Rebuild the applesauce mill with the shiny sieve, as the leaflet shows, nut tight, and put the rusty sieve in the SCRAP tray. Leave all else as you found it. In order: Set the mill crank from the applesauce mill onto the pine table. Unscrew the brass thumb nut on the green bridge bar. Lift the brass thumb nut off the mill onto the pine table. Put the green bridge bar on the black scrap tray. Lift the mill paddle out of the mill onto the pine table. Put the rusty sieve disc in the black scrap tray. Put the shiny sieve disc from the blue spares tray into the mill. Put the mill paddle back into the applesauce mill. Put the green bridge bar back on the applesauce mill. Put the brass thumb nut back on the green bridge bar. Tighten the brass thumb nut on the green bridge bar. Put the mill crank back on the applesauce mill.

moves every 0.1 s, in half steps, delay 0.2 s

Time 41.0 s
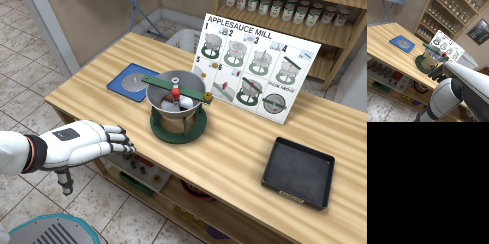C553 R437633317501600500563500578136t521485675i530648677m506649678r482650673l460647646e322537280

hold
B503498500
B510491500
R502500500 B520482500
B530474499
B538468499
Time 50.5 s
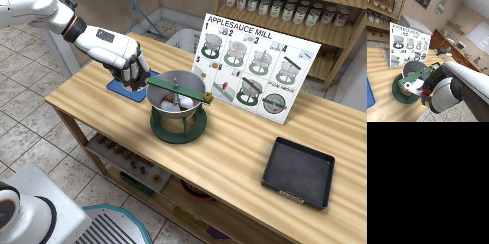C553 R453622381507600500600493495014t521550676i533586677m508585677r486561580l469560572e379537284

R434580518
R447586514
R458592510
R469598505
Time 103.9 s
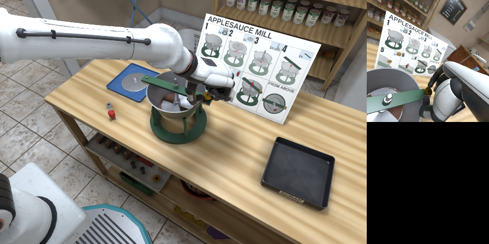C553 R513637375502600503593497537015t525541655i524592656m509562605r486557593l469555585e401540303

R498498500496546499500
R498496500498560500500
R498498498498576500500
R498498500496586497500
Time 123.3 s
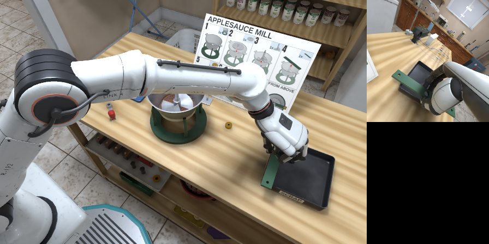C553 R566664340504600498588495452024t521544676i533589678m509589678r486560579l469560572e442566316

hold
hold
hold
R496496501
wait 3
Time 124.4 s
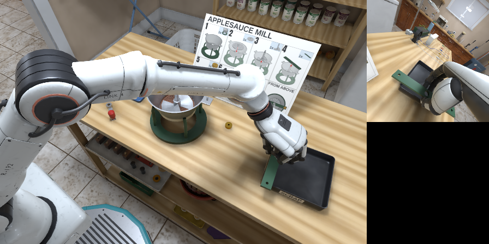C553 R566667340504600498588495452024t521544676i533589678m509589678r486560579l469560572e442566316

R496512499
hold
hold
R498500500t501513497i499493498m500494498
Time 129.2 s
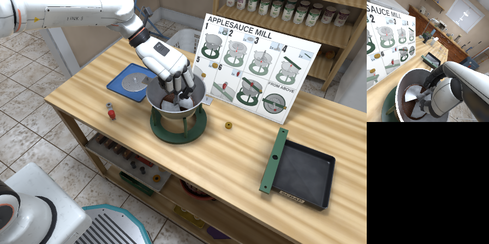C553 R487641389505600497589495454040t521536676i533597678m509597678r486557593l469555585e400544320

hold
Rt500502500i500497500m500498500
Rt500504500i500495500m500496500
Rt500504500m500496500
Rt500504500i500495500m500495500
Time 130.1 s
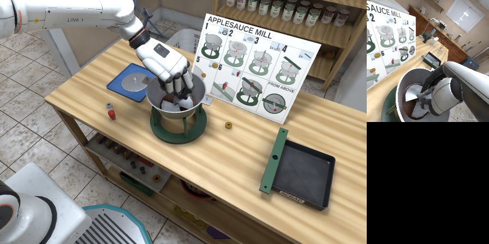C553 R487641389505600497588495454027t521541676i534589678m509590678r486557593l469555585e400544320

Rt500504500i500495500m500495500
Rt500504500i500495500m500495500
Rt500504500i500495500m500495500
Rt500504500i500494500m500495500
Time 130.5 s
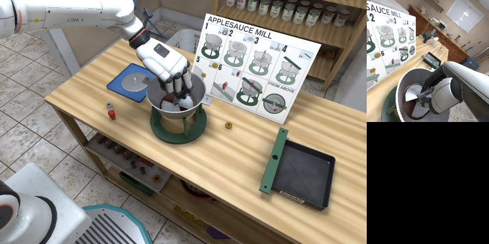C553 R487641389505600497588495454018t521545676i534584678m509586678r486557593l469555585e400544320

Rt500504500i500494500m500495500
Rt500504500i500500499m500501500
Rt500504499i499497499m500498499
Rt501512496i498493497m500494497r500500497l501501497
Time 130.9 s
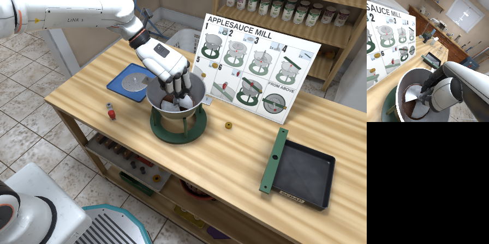C553 R487641389505600497588495454008t522550677i534577679m509579678r486557593l469555585e400544320

Rt502519493i497488496m499489495r500500496l501501496
Rt502521493r500500496
R500494498t501513495i498492497m500493496r500500496l501501496
R500474498t502513496m500493497r500500496
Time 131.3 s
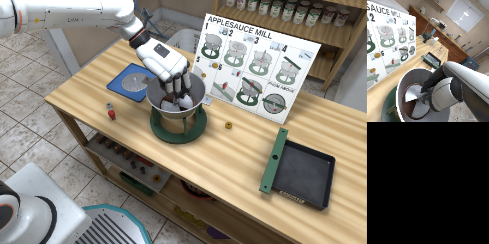C553 R487641389505600497588495454005t522552676i534576678m509579678r486557591l470556582e400544320

R500448498r499500496l501501497
R498424498t502515495m499492496r499501496l500501497
R498414498t502518494i498491497m500491496r500501496l500501497
R500412498t502520493i498490496m500490495r500501496l500501497
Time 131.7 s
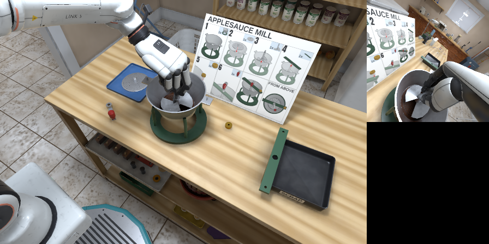C553 R487636389505600497588495454004t521552676i533576678m509579678r486557586l470557578e399543318

R503414496r500501497l500501497
R515420482t502521493i498490496m499489495r499502498
R530428462r499502498
R550444441
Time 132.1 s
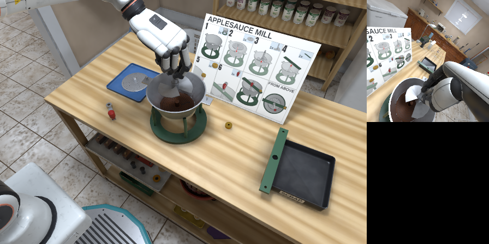C553 R487618389505600498588495454003t521552676i534575678m509579678r486559581l469559574e397542315

R562462427
R572478416
R572496414
R570518418
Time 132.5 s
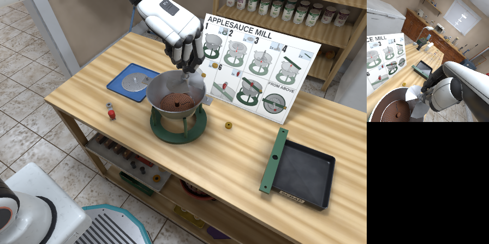C553 R497606378504600498589495454002t522553676i534574677m509579678r485560580l469559573e397541310

R567534421
R560552428
R552566437
R545582446
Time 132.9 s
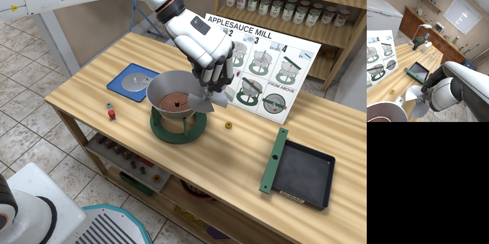C553 R513609360504600498589496454002t522553676i534574677m509579678r485560580l469559573e399540306

R537594455
R528602466
R518604475t502519493m499487494r500501499
R511604483
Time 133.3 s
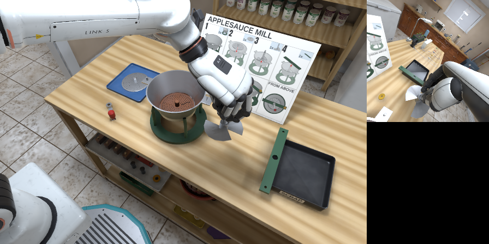C553 R524626348504600498589496454002t522553676i534574677m509579678r485560580l469559573e404541306

R506600489
R501582494
R498556498
R496528499
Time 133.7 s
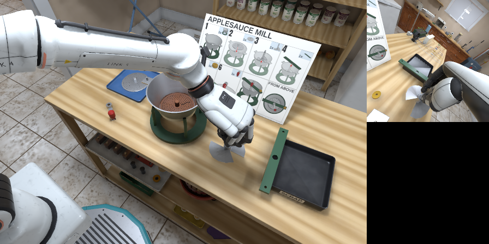C553 R527649344504600497589495454002t522553676i534574677m508578678r486561579l469559572e411544309

hold
hold
hold
hold
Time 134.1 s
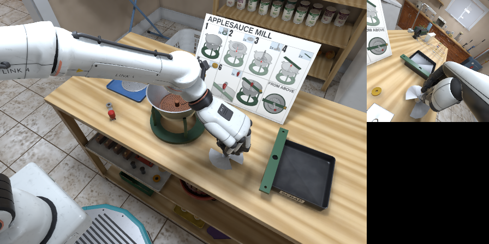C553 R527657343505600497588495454002t522553676i534574677m508578678r486561579l469559572e414545310

hold
hold
R498496502
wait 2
R498498498
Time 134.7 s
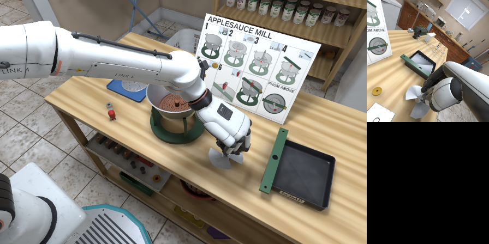C553 R527656344505600497588495454002t522553676i534574677m508578678r486561579l469559572e414545310

hold
R498504498
R498518500
R498526500
R498526500
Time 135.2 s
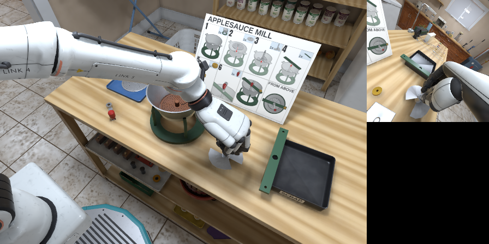C553 R527658344505600497588495454002t522553676i534574677m508578678r486561579l469559572e414545310

R498520500
R498518498t500519493
R498512498
R498504498
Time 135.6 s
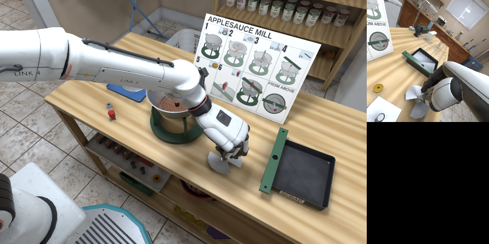C553 R527664344505600497588495454002t522553676i534574677m508578678r486561579l469559572e416547312

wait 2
Rt500510497i498496499m500494497
R498498498t500499500i500499500m500499500
R498494498i500501500m500501500
R498490498t500499500i500502500m500502500
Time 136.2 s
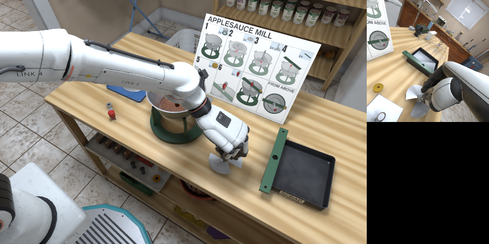C553 R527665344505600497588494454003t522553676i534574678m508579678r486561579l469559572e417547312

R498470500t500499500i500503500m500502500
R498448500t500498499i500502499m500502499
R498428500t500491500i501514500m500509499r500500504l501498503
R498420500t500489501i500518500m501511500r500498505l501496505
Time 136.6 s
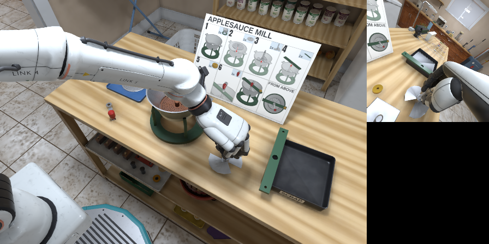C553 R527662344505600497588494454008t522550676i534577678m508581678r486561579l469559572e416547312

R493418505t500493501i499514501r500497510l501498507
R484422514i499504500l500499504
R466430533i499498500r500500505l500500502
R447440552r500500503l500500502
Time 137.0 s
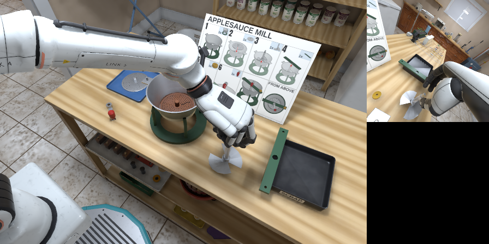C553 R526644345505600498588494454032t521540677i534594678m509592678r486558588l469556579e410543308

R437450565r500500503l501500502
R432460570l501500502
R430470572r500499502l501500503
R430474572
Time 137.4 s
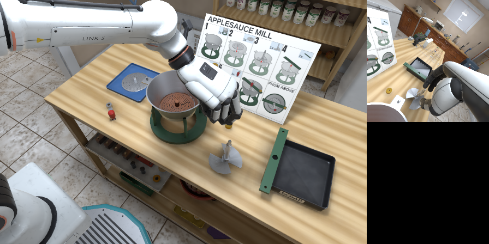C553 R515631357506600498588494454030t522540677i533592678m509592678r486558592l469556582e402541307

R427478576r500500501
R429486576
R432494574
R435500569
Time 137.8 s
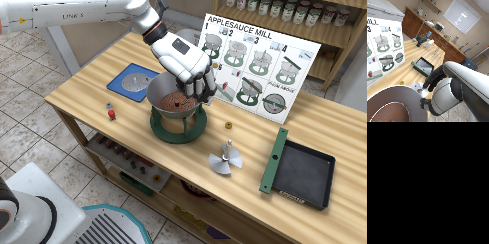C553 R500626373506600497588493454030t522540677i533592678m509592678r486557594l470556584e398540309

R450510551
R469516532
R483512516
hold
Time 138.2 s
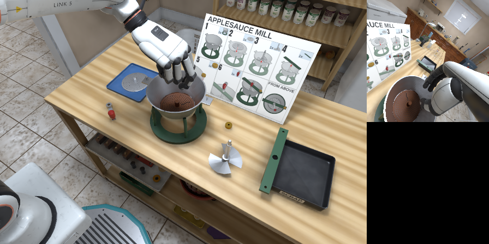C553 R487626386506600497588494454030t522540677i533592678m509592678r486557594l470556584e397541314

hold
hold
hold
hold
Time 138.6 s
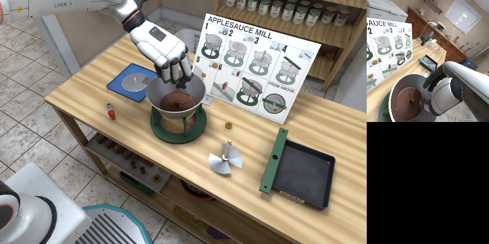C553 R486627388505600497588494454030t522540677i533592678m509592678r486557594l470556584e397542315

R501500496
hold
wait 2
R504516503
R507538507
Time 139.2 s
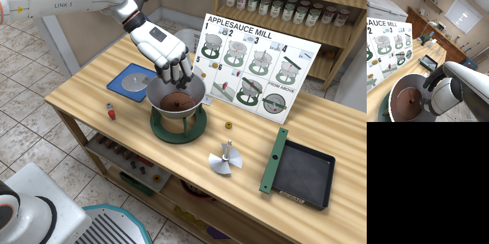C553 R486628387505600497588495454030t522540677i533592678m509592678r486557594l470556584e397542315

R505560507
R502570502
R498574498
R498572498
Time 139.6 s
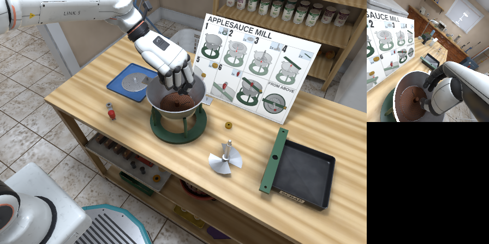C553 R487637389505600497588495454030t522540677i533592678m509592678r486557594l470556584e399543318

R498560498
R498540498
R498520498
hold
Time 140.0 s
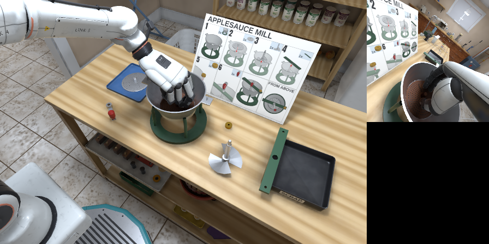C553 R487652389505600497588495454030t522540677i533592678m509592678r486557594l470556584e402545323

hold
Rt500503500i500498500m500497500
Rt500505500i500496500m500495500
Rt500505500m500495500
Rt500504500i500496500m500495500
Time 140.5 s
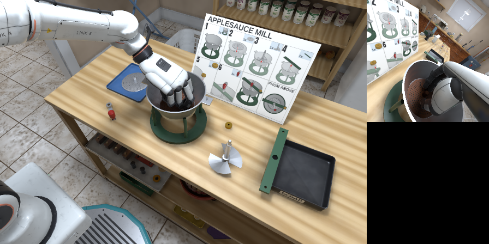C553 R487654389505600497588495454030t521541677i533592678m509592678r486557594l470556584e402546324

Rt500504500i500496500m500495500
Rt500504500i500496500m500495500
Rt500504500i500496500m500495500
Rt500504500i500496500m500495500
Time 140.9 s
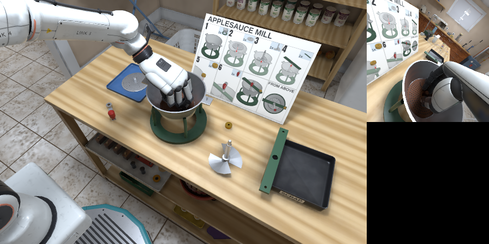C553 R487654389505600497588495454017t522547677i533586678m509585678r486557594l470556584e402546324

Rt500504500i500496500m500495500
Rt499500500i500495500m500499500
Ri500495500
Rt500502499i500499500m500498499
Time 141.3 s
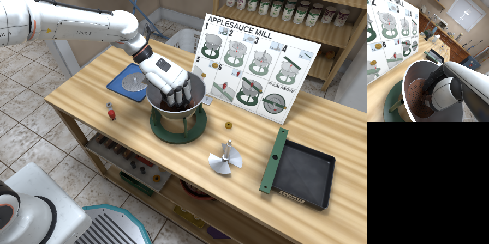C553 R487654389505600497588495454008t522551677i533581678m509580679r486557594l470556584e402546323

Rt501510498i499498499m500495498r500500498l500500499
Rt501515496i499496498m500492497r500500496l501500496
R500494498t501515496i499495498r500500496
R500474498i499494498m500492497r500500496l501501496
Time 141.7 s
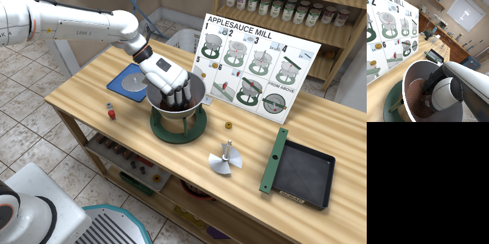C553 R487654389505600497588495454007t522551677i534579678m509579678r486557594l470556584e402546324

R500450498r500500496l501501496
R498428498t501515495m499491496r500500496
R498418498t501516495i498493498r500501496l500501497
R500412498t501518494i498493497m499490495r500501496l500501497
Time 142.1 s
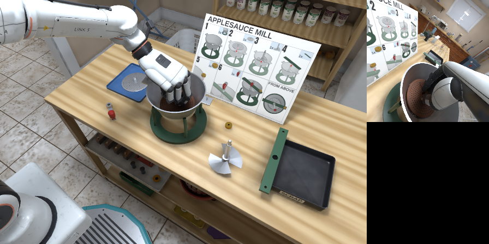C553 R487648389505600497588495454005t522552677i534578678m509579679r486557588l470557579e401545322

R503412496t501519494i498491497m499489495r499501496l500501497
R512414490r499501496l500501497
R527418482
R552438466r500502498l500501499
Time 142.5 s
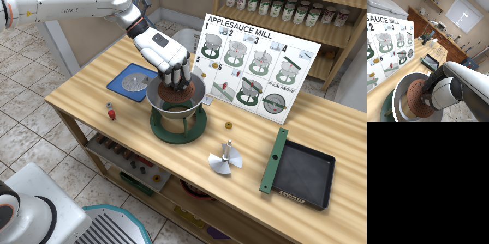C553 R487630389505600498588495454004t522553677i533578678m509579679r486558583l470558575e398543317

R574462453
R590486443
R592504442r499502499
R590516443
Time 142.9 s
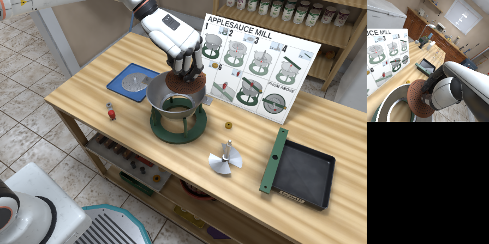C553 R498617382504600497589495454004t522553677i534578678m508578679r486559580l469559573e400542314

R588520445
R590528441
R588532445
R588534445
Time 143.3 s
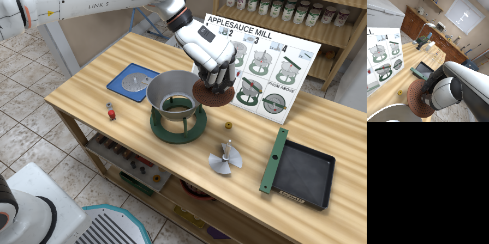C553 R518620370503600497589496454003t522553677i534578678m508579679r485561580l469559572e407544314

R586536445
R583540446
R585542447
R583542448
